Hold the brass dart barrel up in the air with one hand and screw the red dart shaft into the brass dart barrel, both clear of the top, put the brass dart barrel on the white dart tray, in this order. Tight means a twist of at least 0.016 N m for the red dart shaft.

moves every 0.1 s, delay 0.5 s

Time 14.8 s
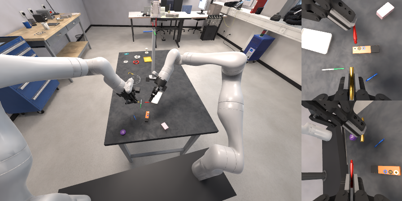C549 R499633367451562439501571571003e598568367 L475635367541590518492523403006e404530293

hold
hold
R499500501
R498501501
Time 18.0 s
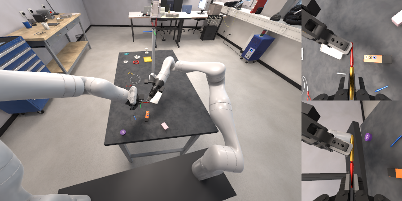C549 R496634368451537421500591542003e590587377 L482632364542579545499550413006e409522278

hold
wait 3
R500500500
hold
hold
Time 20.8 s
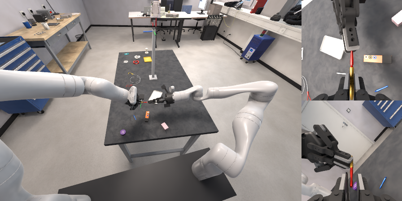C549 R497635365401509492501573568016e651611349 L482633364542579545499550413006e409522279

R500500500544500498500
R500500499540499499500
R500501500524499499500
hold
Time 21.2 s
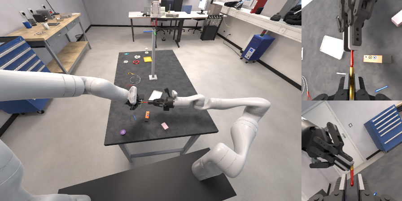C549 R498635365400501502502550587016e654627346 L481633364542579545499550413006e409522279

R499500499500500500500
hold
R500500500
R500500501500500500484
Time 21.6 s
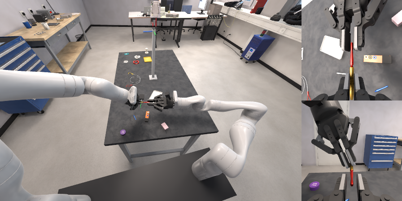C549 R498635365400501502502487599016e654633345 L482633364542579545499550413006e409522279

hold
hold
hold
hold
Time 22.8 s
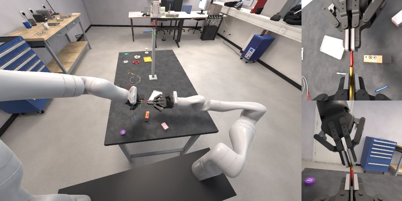C549 R497635365400501502502484599003e654633345 L482633364542579545499550413006e409522279

R500500500456501501500
R500500500455500501500
R501500500456500501500
R500500499459501501500
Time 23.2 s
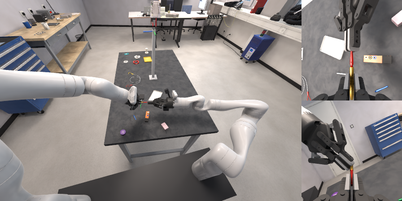C549 R497635365400501502502558582003e654626346 L482633364542579545499550413006e409522279

R500500500460501501500
R500500500461500501500
R501500500463500501500
R500500500465500501500
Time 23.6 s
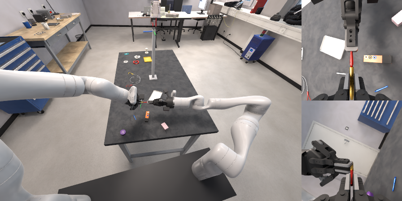C549 R497635365400500502501597525003e653619348 L482633364542579544499549413006e410522279

R500500500467500501500e490469506
R500500500469500501500e488469506
R500499500470500500500e491476504
R500500500470500500500e492481503
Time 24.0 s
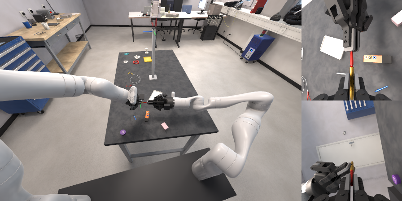C549 R497635365400500503499593464003e651611349 L482633364541579544499549413006e410522279

R500500500471500501500
R501500500473500501500
R501500500473500501500
R500500500473500501500
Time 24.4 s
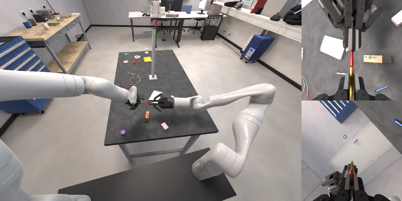C549 R497635365400500503498568427003e648602351 L482632364541579544499549413006e410522279

R500500500473500501500
R500500500473500500500
R500500500474500500500
R501500500474500501500e495492501
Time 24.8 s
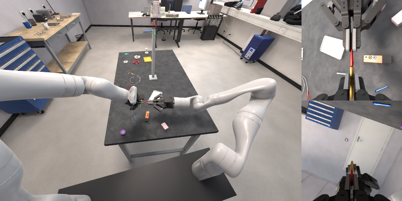C549 R497635365400501502498524403003e643592353 L482633364542579545499550413006e409522279

R501500500473500501500e496494501
R500500500473500501500e491488502
R500500500474500501500e482479505
R500500500474500501500e475473506
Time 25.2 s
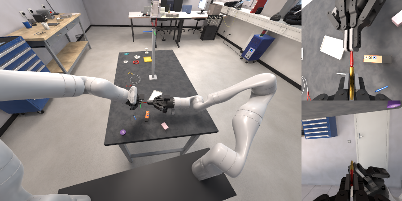C549 R497635365400501502497487401003e640588354 L482633364542579545499549413006e409522279

R500500500473500500500e471471506
R500500500472500500500e469472506
R500500500473500501500e468476506
R500500500474500501500e470480506
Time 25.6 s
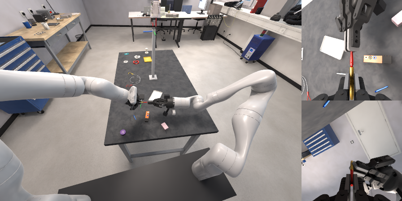C549 R497635365400501502498448415003e637584355 L482633364542579544499549413006e409522279

R500500500474500500500e479486503
R500500500475500500500e490494501
R500501500476500501500
R501501500476500501500
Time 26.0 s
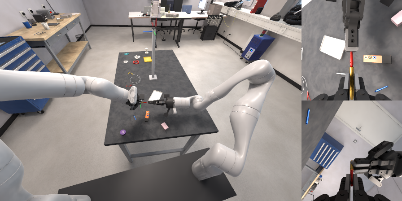C549 R497635365400501502498417444003e624572357 L482633364541580544499549413006e410522279

R501500500475500501500
R501500500475500501500
R500500500475500501500
R500500500475500501500
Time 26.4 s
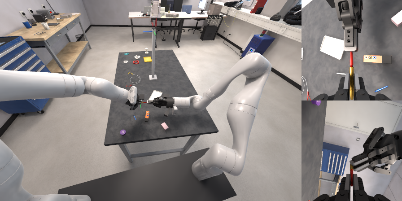C549 R497635365400501502498402481003e615566359 L482633364542579545499549413006e409522279

R501500499476500501500
R501500499476500501500e492496501
R501500500475500501500e481491502
R500500500475500501500e474489503
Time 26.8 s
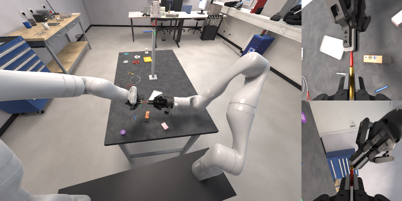C549 R497635365400501502500402520003e614565359 L482633364542579545499549413006e409522279

R500500500475501501500e472489503
R500500500475501501500e472490503
R500500500475500501500e481494502
R500500500476500501510
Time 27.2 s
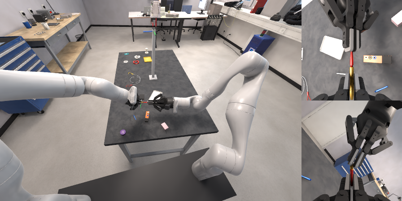C549 R497635365400501502501419559003e608563360 L482633364542579545499549413006e410522278

R500500500483500500508
hold
hold
hold
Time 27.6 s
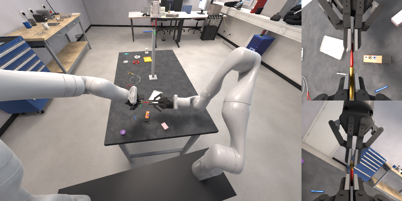C549 R497635365400501503502448586003e597559361 L482633364541579544499549413006e410522279

hold
hold
R500500500508500500500
R500500500518500500500e513505499
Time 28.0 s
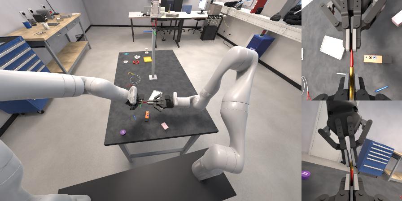C549 R497635365400501502502466594007e597558361 L481633364542579545499549413006e409522279

R500500500523500500500e525509498
R500500500525500499500e529510497
R500500500526500499500e530510495
R501500500526499499500e531513495
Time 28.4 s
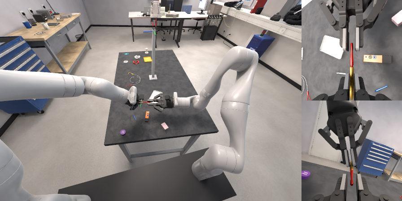C549 R497635365400501502502465594014e597558361 L481633364542579545499549413006e409522279

R501500500526499499500e531515495
R501500500527500499500e531517494
R501500500527500499500e531519494
R501500500527500499500e531521493
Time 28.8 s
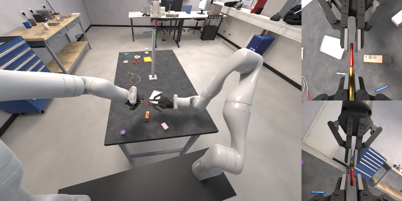C549 R497635365400501503502438578014e605562360 L481633364542579545499550413006e409522278

R500500500527500499500e531524493
R500500500527499499500e531527492
R501500500529499499500e531531491
R501500500530500499500e532537490
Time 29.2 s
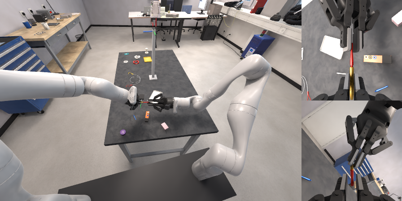C549 R497636365400501503501411546014e619569359 L481633364542579545499550413006e409522279

R500500500531500499500e531542489
R501500500531500499500e524537490
R501500501530500499500e515524493
R500499500529500498500e509517495
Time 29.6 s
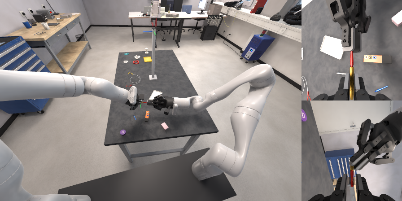C549 R497635365400500502500400506014e633580356 L481633364542579545499550413006e409522279

R500500500530500498500
R500500499531499499500
R500500500532499499500
R500500500534500499500
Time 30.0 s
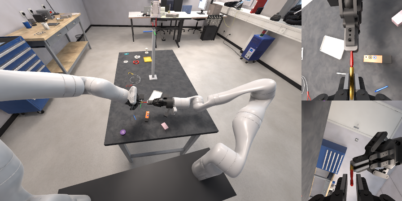C549 R497636365400500503499409459014e646598352 L482633364542579545499550413006e409522279

R500500499535500499500
R500500499537500499500
R500500500539500499500
R500500500541500499500
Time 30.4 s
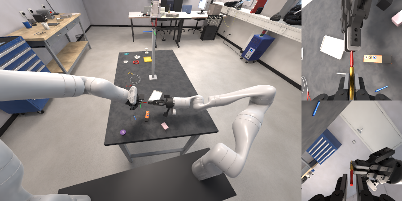C549 R497635365400501502498438422014e649605350 L482633364542579545499550413006e409522279

R501500500542500498500
R500500500543500498500
R500500500545499499500
R500500500546499499500
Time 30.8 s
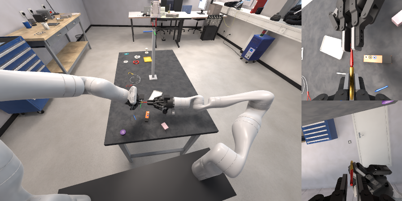C549 R497635365400500502498497400014e652616348 L482633364542579545499550413006e409522279

R500500500546500499500
R500500500546500499500
R500500500547500499500
R500500500547500498500
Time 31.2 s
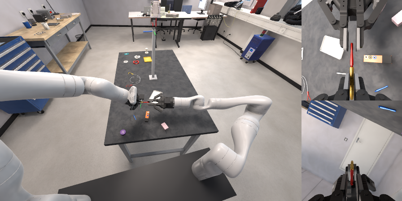C549 R497635365400501502499559420014e654624347 L481633364542579545499550413006e409522279

R500500500547500498500
R500500500547500499500
R500500500546499499500
R500500500547499498500
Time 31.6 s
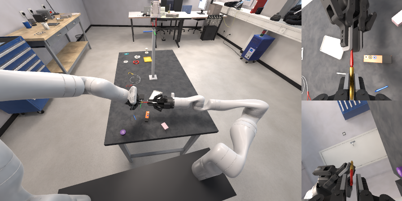C549 R497635365400500502500596471014e654629346 L482633364542579545499550413006e409522279

R500500500547500499500
R500499499547500499500
R500500500546500499500
R500500500545499499500e497521497
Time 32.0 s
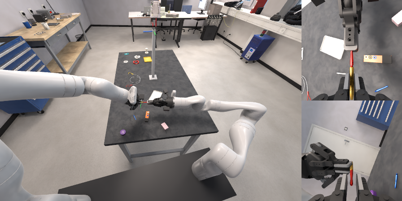C549 R497635365400501502502586551014e654636344 L481633364542579545499550413006e409522279

R500501501539500498500e496518497
R500500500522500499500e498509499
hold
hold
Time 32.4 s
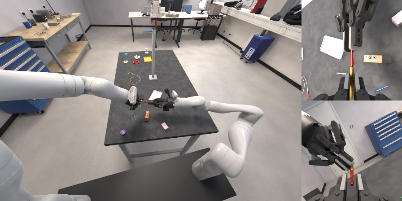C549 R498635365400501503503529596014e653642343 L481633364542579545499550413006e409522279

R500500500499500500486
hold
hold
hold
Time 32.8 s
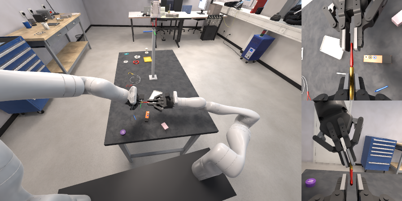C549 R498635365400501503502483599014e652647342 L481633364542579545499550413006e409522279

hold
hold
hold
R500500500487500500500
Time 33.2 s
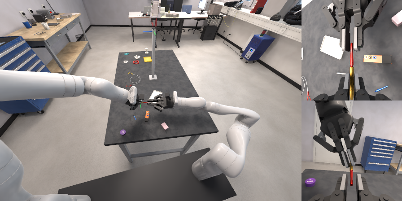C549 R498635365400501503502484599008e652647342 L481633364542579545499550413006e409522279

R500500500468500501500
R500500500458500501500
R500501500456501501500
R500500500455501501500
R500500500454500501500
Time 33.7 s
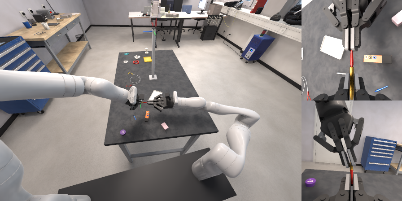C549 R498635365400501502502487599003e653646342 L481633364542579545499550413006e409522279

R500500500453500501500
R500501500453501501500
R500500500453501501500
R500500500453500501500
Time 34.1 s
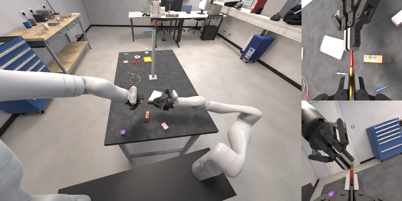C549 R498635365400500502502541591003e653641343 L481633364542579545499549413006e409522279

R500500500453500501500
R500500499453500501500
R500500499453500501500
R500500500453500501500
